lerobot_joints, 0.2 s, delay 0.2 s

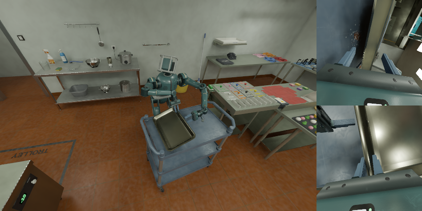R joints 111 30 -103 121 -106 73 97, 443 -48 950, 49 11 -86, 1 -99 -12, 20. L joints 99 19 -124 57 15 55 -12, 598 -14 948, -1 -94 -35, 0 -35 94, 77. Torso joints 311. Base. Camera 1323 -616 1882, -71 28 -64, 34 94 3
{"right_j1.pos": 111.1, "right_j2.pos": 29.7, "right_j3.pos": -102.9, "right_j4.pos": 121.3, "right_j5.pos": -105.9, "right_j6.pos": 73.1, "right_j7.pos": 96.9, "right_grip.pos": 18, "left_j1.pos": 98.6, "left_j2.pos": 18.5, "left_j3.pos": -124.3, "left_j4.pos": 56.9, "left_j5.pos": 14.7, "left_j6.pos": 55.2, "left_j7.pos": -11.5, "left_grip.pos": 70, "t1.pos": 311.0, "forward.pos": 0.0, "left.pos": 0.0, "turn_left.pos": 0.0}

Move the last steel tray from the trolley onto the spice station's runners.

{"right_j1.pos": 110.6, "right_j2.pos": 30.8, "right_j3.pos": -102.7, "right_j4.pos": 121.8, "right_j5.pos": -106.5, "right_j6.pos": 71.7, "right_j7.pos": 96.9, "right_grip.pos": 0, "left_j1.pos": 93.7, "left_j2.pos": 9.6, "left_j3.pos": -121.8, "left_j4.pos": 50.8, "left_j5.pos": 14.4, "left_j6.pos": 50.9, "left_j7.pos": -10.8, "left_grip.pos": 70, "t1.pos": 310.9, "forward.pos": 0.0, "left.pos": 0.1, "turn_left.pos": 0.0}
